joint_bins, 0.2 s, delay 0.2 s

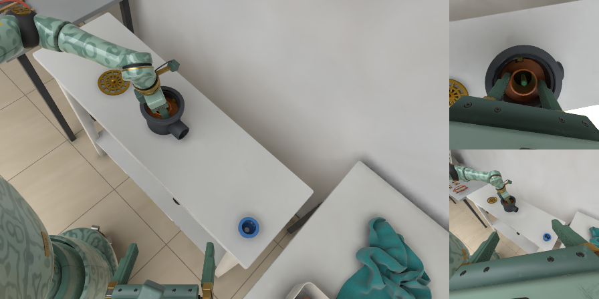R joints 71 70 -31 135 -98 73 -30, 407 -168 402, 43 73 -54, 90 -38 21, 110. L joints 65 54 -67 103 -149 96 18, 523 298 83, 25 1 -97, 3 -100 -1, 58. Torso joints 317. Camera 396 -251 930, 26 37 -89, 92 -38 12

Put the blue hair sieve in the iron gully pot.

128 128 128 128 128 128 128 255 138 126 128 132 129 138 124 134 128
